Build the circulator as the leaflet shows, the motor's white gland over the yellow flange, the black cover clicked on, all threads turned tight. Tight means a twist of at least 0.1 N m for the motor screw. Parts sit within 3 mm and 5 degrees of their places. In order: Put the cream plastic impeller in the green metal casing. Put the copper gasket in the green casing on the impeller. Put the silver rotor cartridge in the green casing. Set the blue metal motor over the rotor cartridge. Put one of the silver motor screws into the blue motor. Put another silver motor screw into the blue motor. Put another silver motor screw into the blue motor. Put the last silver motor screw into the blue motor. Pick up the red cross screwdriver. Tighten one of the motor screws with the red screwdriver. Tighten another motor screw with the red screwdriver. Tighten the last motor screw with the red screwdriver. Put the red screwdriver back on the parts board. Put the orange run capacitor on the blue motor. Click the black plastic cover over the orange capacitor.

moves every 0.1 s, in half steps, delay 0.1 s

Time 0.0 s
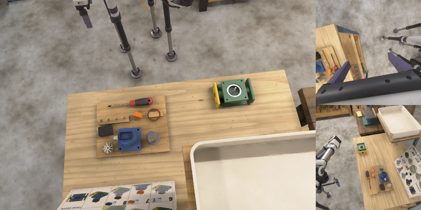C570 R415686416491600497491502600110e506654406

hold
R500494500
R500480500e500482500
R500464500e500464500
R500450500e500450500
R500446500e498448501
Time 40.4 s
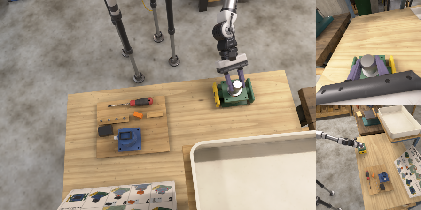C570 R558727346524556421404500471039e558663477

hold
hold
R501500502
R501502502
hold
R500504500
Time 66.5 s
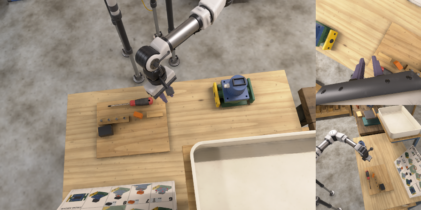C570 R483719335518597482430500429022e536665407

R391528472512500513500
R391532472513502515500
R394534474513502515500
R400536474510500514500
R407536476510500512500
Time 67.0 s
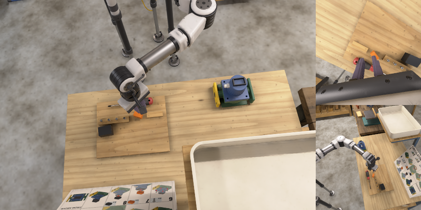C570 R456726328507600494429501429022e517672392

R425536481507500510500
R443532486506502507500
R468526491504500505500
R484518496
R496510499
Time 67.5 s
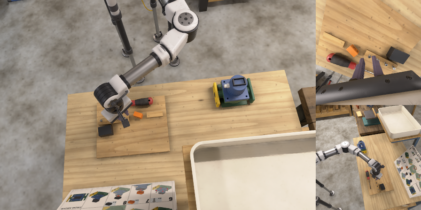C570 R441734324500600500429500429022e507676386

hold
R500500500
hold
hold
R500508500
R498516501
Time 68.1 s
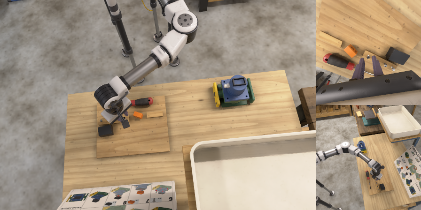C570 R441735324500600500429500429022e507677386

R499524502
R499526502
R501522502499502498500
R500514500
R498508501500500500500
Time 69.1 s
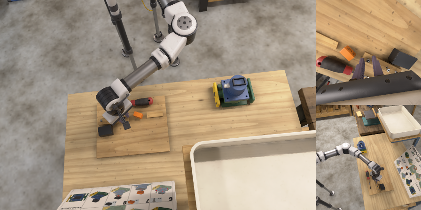C570 R440742325500600500429500430022e507679387

hold
hold
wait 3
R500494500
R502488499
R502478499
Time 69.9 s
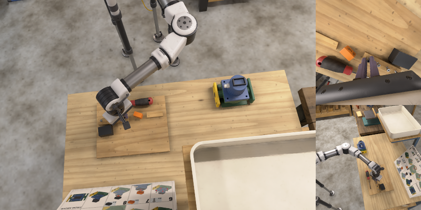C570 R440741325500600500429500430010e507679387

R502468499
R505454503500494500500
R514446504500488500500
R532446509500482500500
R553452515500476500500
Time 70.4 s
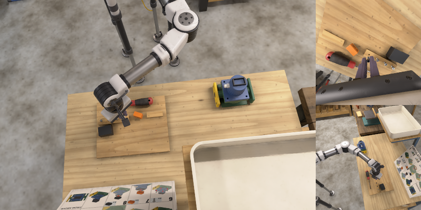C570 R442731325500600500433500426010e510673388

R576462523502470499500e561490536
R594472528502468499500e570498546
R605476529502466499500
R608480532500466500500
R608482532500466500500
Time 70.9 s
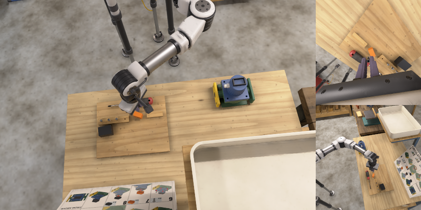C570 R464722331500600500455500411010e527671399

R608482532500466500500
R608480532502464499500
R610480532502464499500
R610480532500466500500e549500567
R610482532500466500500
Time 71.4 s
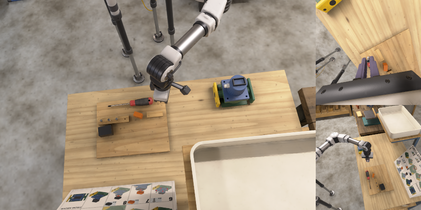C570 R492717339500600500485500401010e543670416

R608482532500466500500
R608482532502466499500
R608480532500466500500
R610480532500464500500
R610480532500464500500
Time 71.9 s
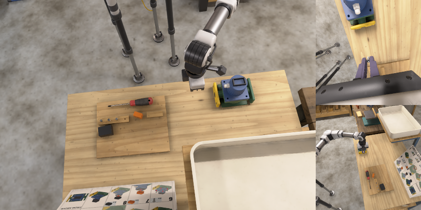C570 R519712347500600500515500401010e552668433

R607480530500466500500e520458559
R607480530500466500500e516458554
R610480532500466500500e513474548
R608482532500466500500e510490541
R605486531501466498500e507494531
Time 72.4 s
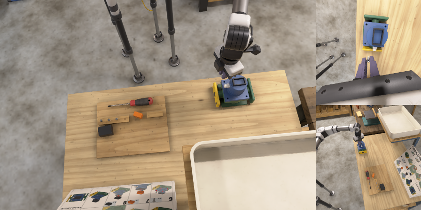C570 R547707355499600500545500410010e556662446

R592500527501466498500
R573522522500466500500
R550550514500466500500
R530568508499470498500
R511572501499476498500
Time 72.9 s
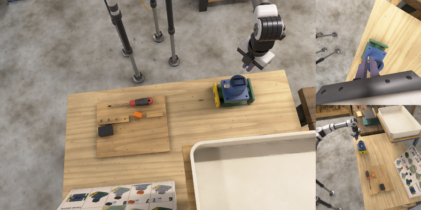C570 R566713360500600500569500428010e557665450

R501566498500484500500
R496548495500490500500
R496528495
R497510497
hold
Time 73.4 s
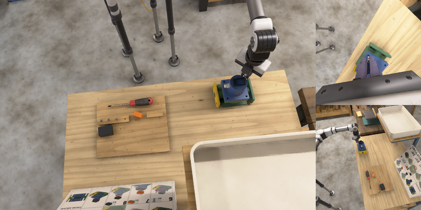C570 R567725360500600500577500436010e557670450

hold
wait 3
R498502501
R496504501
R498510501
R500512500
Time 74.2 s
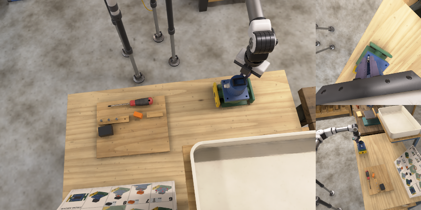C570 R566726360500600500576500436010e557671450

R500512500
R500512500
R500512500
R502512499
R500512500
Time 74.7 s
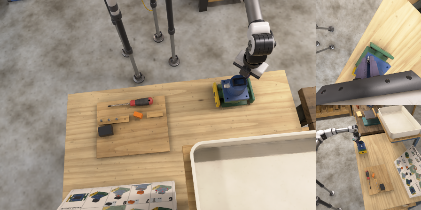C570 R566729360500600500576500436010e557672450

R500512500
R500512500
R500512500
R500512500
R500512500
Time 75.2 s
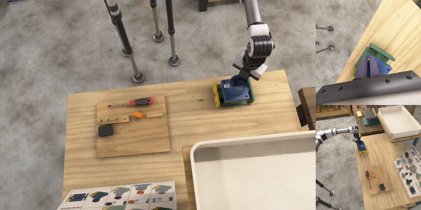C570 R566732360500600500576500436010e557674450

R500510500
hold
hold
R500500500
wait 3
R500500500500500500510
R500500500500500500507
hold
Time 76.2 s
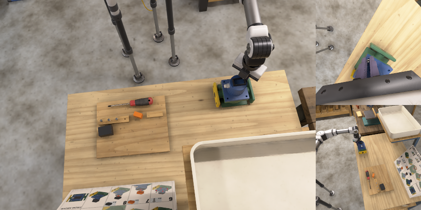C570 R566733360500600500576500436010e557674450

hold
hold
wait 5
R502498499
R502492501
R503482503
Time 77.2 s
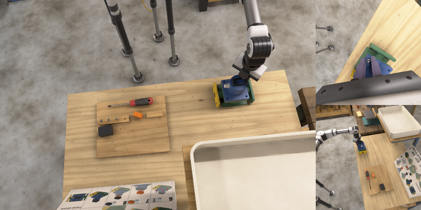C570 R566733360500600500576500436017e557674450

R501472504500502500505
R503456503500504500500
R501442502500508500500
R496428499500514500500
R486424496500522500500
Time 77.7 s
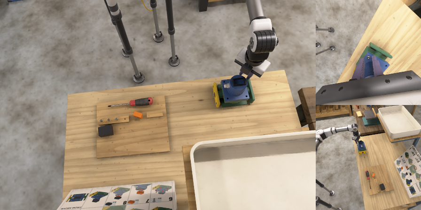C570 R566722360500600500574500432022e557668451

R468432491500526500500
R448452486500528500500
R422476478500530500500
R404494473502530499500
R393506470502530501500
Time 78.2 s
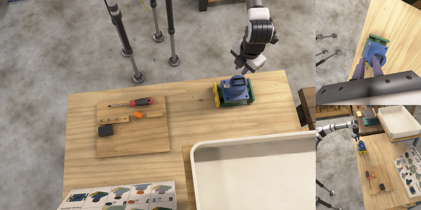C570 R554710357501600499555499417022e556662446

R391510470501530502500
R391510470501530502500e487510458
R391510470500530500500e485512450
R390510468500530500500
R388510469500530500500
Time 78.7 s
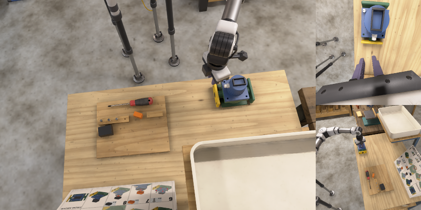C570 R526711350500600500532500405022e552663434

R389512471500530500500
R391508470499530502500
R391508470499530502500
R391510470500530500500
R390510468500530500500
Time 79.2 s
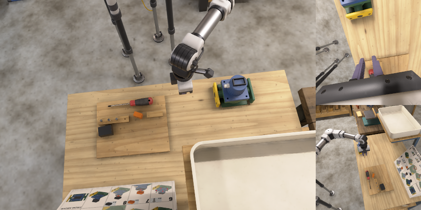C570 R498714342500600500505500400022e544664418

R390510468500530500500e448508430
R391510470500530500500
R391510470500530500500
R391508470498530501500
R391510470498530501500
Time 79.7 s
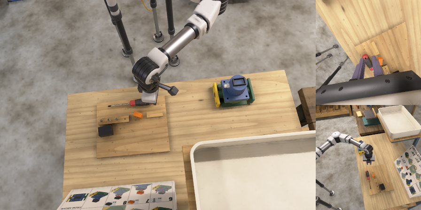C570 R470717335501600500479501402022e529665400

R391510470500530500500
R391510470500530500500
R395514471500530500500
R404520473499530502500
R422536478499528502500
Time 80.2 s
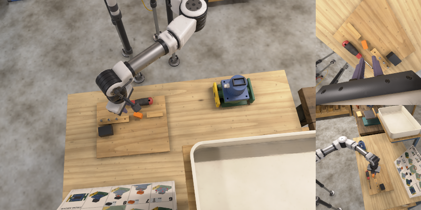C570 R443720327501600501454501411022e508665387

R441550484498526501500
R466558491500522500500
R484558496500516500500
R495544497500508500500
R499528498498504501500
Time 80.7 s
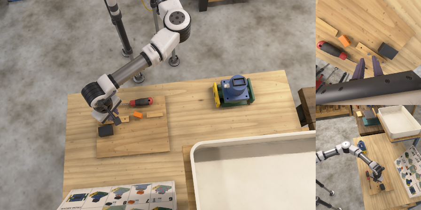C570 R432733325500600501438501422022e501672383

R500512500
hold
hold
hold
hold
R500508500e498510499
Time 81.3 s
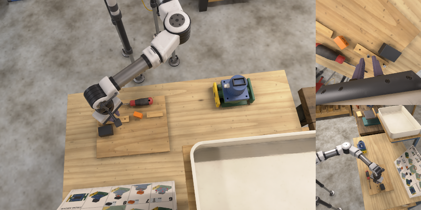C570 R432735325500600500437500422022e501673383

R500516500e495514497
R499526498e496518499
R499528498
R500524500
R500516500
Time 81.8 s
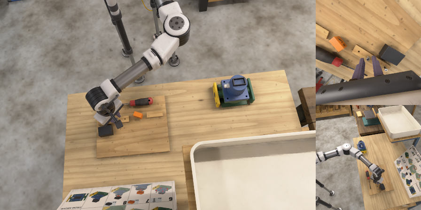C570 R432741324500600500437500422022e501676384

hold
hold
hold
R500500500502500499478
hold
R500500500500500500500
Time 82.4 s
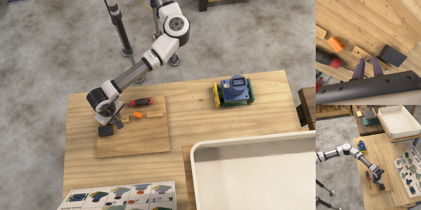C570 R432742324500600501437500422022e500677383

hold
hold
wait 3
R500496500
R500488500
R500476500
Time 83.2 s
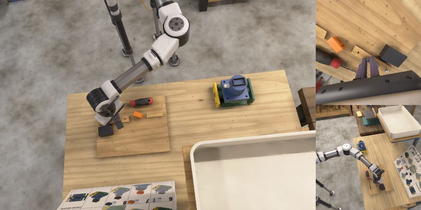C570 R432741324500600500437500422010e501676384

R502466501
R507454502
R518446503
R537446504
R559450507
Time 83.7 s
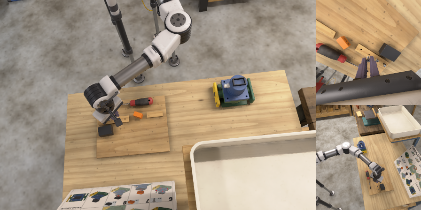C570 R434731325500600500437500422010e504670385

R584462510
R602472511
R613478514
R615480515
R617480513
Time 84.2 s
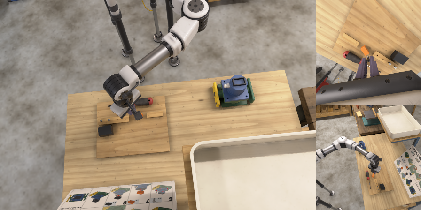C570 R458722327500600500437500422010e522666395

R617482513502502499500e561500550
R615482513
R615482515
R617480513
R617480513
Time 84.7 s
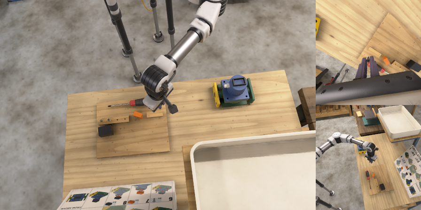C570 R487717331500600501436500423010e537665409

R615480513
R615482515
R617480515
R617480513
R617480513
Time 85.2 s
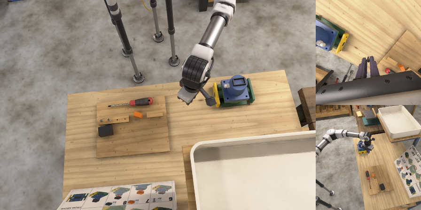C570 R517712334499600501436500423010e545662421

R615482513499502498500
R615480513e514498527
R615480513e511498522
R615482513
R613484514
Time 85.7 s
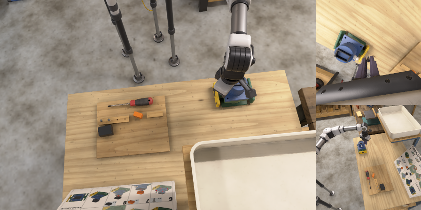C570 R546707337500600500435500424010e549660427

R600500514
R583520511
R556548506
R533566505
R514574504
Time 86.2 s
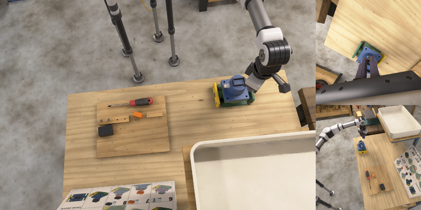C570 R567712340499600501435500424010e549663428

R502566506
R497548503
R495528504
R496512501
hold
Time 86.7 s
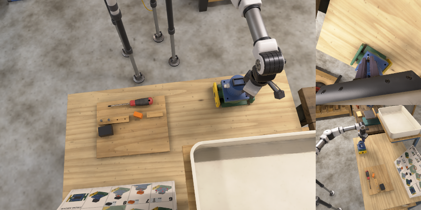C570 R567725341500600500435500424010e550669430

R500500500
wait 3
R501502502
R499506502
R499510502
R500512500
R500512500
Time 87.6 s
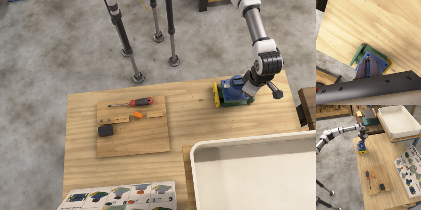C570 R567726341500600500436500424010e550669430

R500512500
R500512500
R500512500
R499512498
R500512500
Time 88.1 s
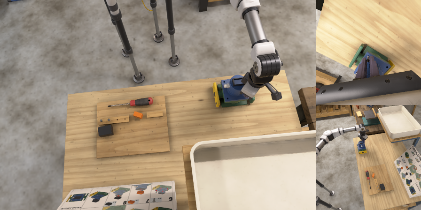C570 R567730341500600500436500424010e550671430

R500512500
R500512500
R500512500
R500512500
R500510500
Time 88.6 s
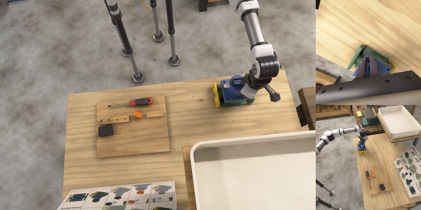C570 R567733341500600500436500424010e550673430

hold
hold
R500504500500500500510
R501504502500500500507
hold
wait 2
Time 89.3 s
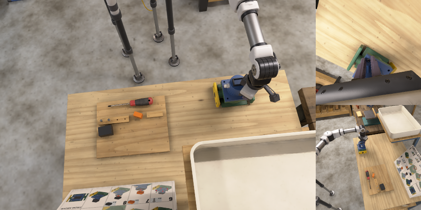C570 R567733341500600500436500424017e550673430

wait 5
R502498499
R502492499
R501480498
R501470498500500500505
R503454497500504500500
